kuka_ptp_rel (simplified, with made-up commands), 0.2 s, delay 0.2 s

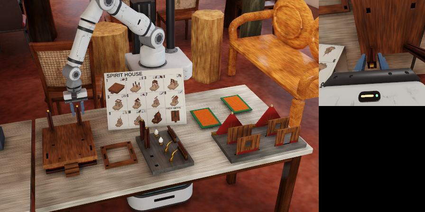R joints 62 43 107 1 29 -63, 309 -458 137, 1 0 -100, 1 -100 0, 35. Torso joints 608. Base. Camera 1901 -465 1105, -82 22 -52, 27 96 -2

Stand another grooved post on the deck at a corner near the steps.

PTP_REL {A1 -0.01, A2 -2.68, A3 -0.12, A4 -0.06, A5 2.84, A6 0.08}
